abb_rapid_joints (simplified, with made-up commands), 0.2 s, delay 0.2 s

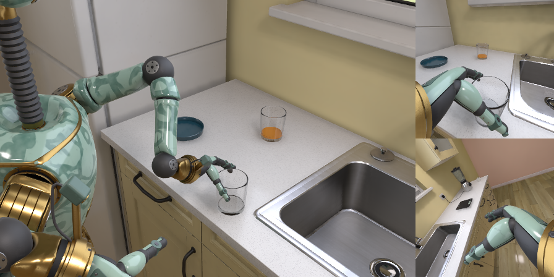R joints 153 108 89 119 -92 -92 101, 331 -376 312, 71 57 -41, 50 -82 -28, 81, tips 13 -10 103, 18 89 104, 3 90 105. L joints 115 0 47 112 64 88 29, 450 87 79, 72 -14 -69, -19 -98 0, 81, tips 12 22 98, 19 -97 101, 3 -99 103. Torso joints 732. Camera 343 -713 726, 5 84 -54, 100 -7 0
T_ROB_R: MoveAbsJ [152.6,108.2,89.5,119.5,-92.2,-92.1,100.7], v10, fine, tool0;
T_ROB_R: g_MoveTo 80.6;
T_ROB_R: Set_thumb [12.6,-10.3,103.3];
T_ROB_R: Set_index [17.8,89.0,104.3];
T_ROB_R: Set_middle [3.4,89.6,105.3];
T_ROB_L: MoveAbsJ [115.2,0.2,46.6,111.6,64.3,87.8,29.5], v10, fine, tool0;
T_ROB_L: g_MoveTo 80.6;
T_ROB_L: Set_thumb [11.7,21.7,98.2];
T_ROB_L: Set_index [18.7,-97.4,100.6];
T_ROB_L: Set_middle [3.3,-99.3,103.3];
Set_torso [732.0];

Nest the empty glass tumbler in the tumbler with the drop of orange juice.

T_ROB_L: MoveAbsJ [113.4,-0.6,45.6,108.4,63.4,86.6,28.5], v80, fine, tool0;
T_ROB_L: Set_thumb [11.6,21.9,98.1];
T_ROB_L: Set_index [18.8,-100.1,99.0];
T_ROB_L: Set_middle [3.4,-99.4,103.3];
